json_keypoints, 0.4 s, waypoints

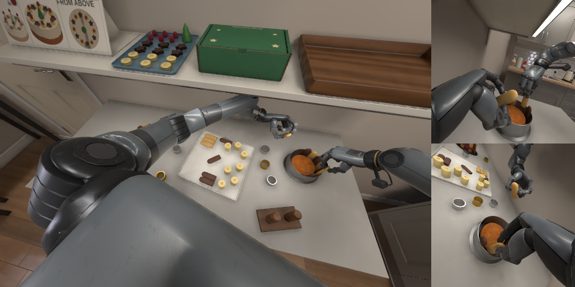R 557 -235 117, -1 -3 -100, 45 89 -3, 8, tips 17 32 123, 24 57 125, 6 57 125, -13 40 64. L 602 -47 151, -42 -75 -51, -73 61 -30, 12, tips 17 -25 108, 26 -65 109, 6 -44 71, -13 -40 63. Base. Head 30 56. Camera 112 35 659, 48 28 -83, 50 -87 0
{"right": {"points": [557.2, -232.1, 236.7, 550.2, -247.9, 117.1, 562.9, -222.9, 116.4], "thumb": [16.7, 32.2, 123.3], "index": [24.4, 56.8, 124.8], "middle": [5.6, 56.7, 124.9], "ring": [-13.2, 40.2, 63.5]}, "left": {"points": [652.2, 43.2, 212.2, 589.8, -36.9, 146.3, 613.3, -56.7, 155.9], "thumb": [17.2, -25.5, 107.7], "index": [25.6, -64.8, 109.2], "middle": [5.6, -43.6, 70.6], "ring": [-13.2, -40.5, 62.7]}, "base": [0.0, 0.0, 0.000], "head": [0.525, 0.976]}

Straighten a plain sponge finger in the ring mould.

{"right": {"points": [557.4, -215.9, 266.7, 546.9, -235.1, 148.0, 560.6, -214.6, 146.1], "thumb": [16.9, 34.0, 122.9], "index": [24.5, 54.9, 124.3], "middle": [5.6, 56.0, 124.2], "ring": [-13.1, 40.2, 63.4]}, "left": {"points": [651.9, 43.3, 212.5, 590.1, -37.3, 146.8, 612.4, -56.0, 155.9], "thumb": [17.4, -26.6, 107.3], "index": [25.6, -63.2, 108.7], "middle": [5.6, -43.6, 70.9], "ring": [-13.2, -40.5, 62.6]}, "base": [0.2, 0.0, 0.000]}
